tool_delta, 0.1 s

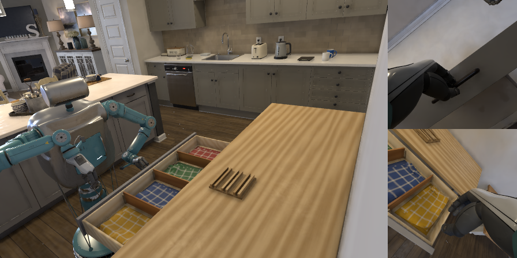R -519 614 863, -13 99 8, 81 15 -57, 35, tips 15 22 124, 21 72 125, 4 72 125. L -381 845 1251, 60 53 -60, -44 84 32, 0, tips 15 -40 124, 21 -56 125, 4 -52 125. Base. Camera 1616, -5 43 90, 99 11 0

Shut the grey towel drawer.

R500500500t500499500i500500500m500500500 L500500499500500500500t502482492i499513495m500505498
